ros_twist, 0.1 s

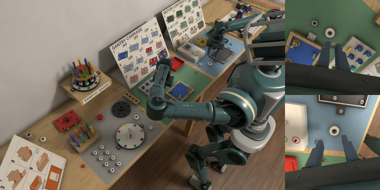R 399 -302 940, 0 1 -100, -94 -33 0, 40. L 447 177 947, 1 1 -100, 94 33 2, 13. Base. Camera -35 861 1946, 42 -46 -78, -74 -68 0

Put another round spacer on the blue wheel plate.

right_twist: {linear: {x: 0.002, y: -0.010, z: -0.006}, angular: {x: 0.00, y: 0.00, z: 0.00}}
right_gripper: {position: 0.040}
left_twist: {linear: {x: -0.037, y: -0.253, z: -0.015}, angular: {x: 0.00, y: 0.00, z: 0.00}}
left_gripper: {position: 0.000}
cmd_vel: {linear: {x: 0.000, y: 0.000}, angular: {z: 0.00}}
